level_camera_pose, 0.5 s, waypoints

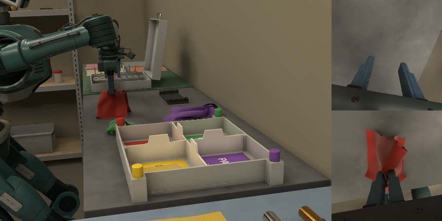R -218 301 1484, 0 100 1, 20 1 -98, 8. L -245 281 1724, -2 100 0, -98 -2 -19, 44. Base. Camera 401, -1 25 97, 100 4 0
R446575621500600501520501402008 L439570681498600500402498481044 B500500500

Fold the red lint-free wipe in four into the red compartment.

R447558619500600501520501402005
